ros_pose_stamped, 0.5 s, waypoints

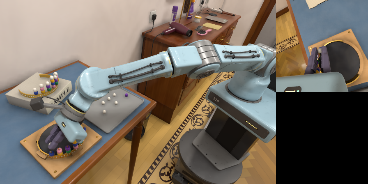R 904 -104 860, 71 11 -70, 14 -99 -1, 12. Camera 905 257 1289, -49 -62 -61, -83 55 10
pose: {position: {x: 0.9044, y: -0.1038, z: 0.8596}, orientation: {x: -0.919, y: -0.063, z: -0.388, w: 0.031}}
gripper: {position: 0.0120}

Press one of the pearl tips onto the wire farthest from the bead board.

pose: {position: {x: 0.9107, y: -0.1004, z: 0.8413}, orientation: {x: -0.920, y: -0.065, z: -0.387, w: 0.027}}
gripper: {position: 0.0064}
